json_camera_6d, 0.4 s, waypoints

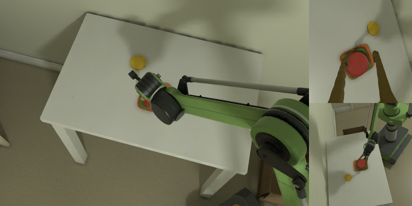R -29 -64 1408, -4 -2 100, 43 -90 0, 80. Camera 1338, 4 -43 -90
{"arm": {"position": [-0.029, -0.064, 1.408], "rotation": [-0.901, -0.432, -0.049, 0.433, -0.902, -0.003], "gripper": 0.080}}

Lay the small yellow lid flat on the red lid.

{"arm": {"position": [-0.056, -0.162, 1.472], "rotation": [-0.616, -0.745, -0.255, 0.716, -0.665, 0.213], "gripper": 0.096}}
